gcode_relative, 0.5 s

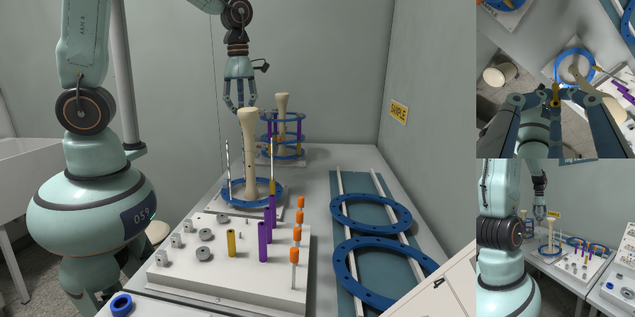R 339 208 231, 0 0 -100, 25 -97 0, 10, tips 0 -13 145, 11 6 145, -11 7 145. Base. Camera 560 -535 349, -29 90 -33, 96 29 -6

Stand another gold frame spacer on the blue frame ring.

G91 G1 X0.2 Y-0.3 Z-11.4 A-0.8 B0.1 C0.0 S0.0
